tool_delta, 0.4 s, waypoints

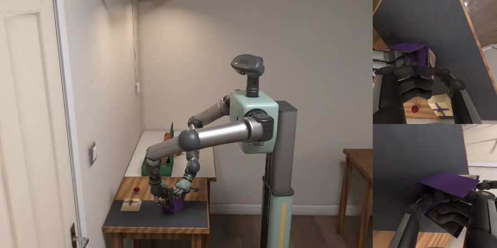R -63 1053 1810, -42 72 -55, -43 -69 -58, 0, tips 0 1 145, 23 11 108, 0 12 109, -23 11 108. L -127 992 1726, 17 96 23, -58 29 -76, 0, tips 0 3 146, 23 -11 108, 0 -11 108, -23 -11 108. Base. Camera 1073, 0 31 95, 100 0 0

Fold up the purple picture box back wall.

R499498500497500500504t500488504i500500500m500500500r500500500 L500470512519500501501t500490496i500500501m500499500r500500501 B500500500
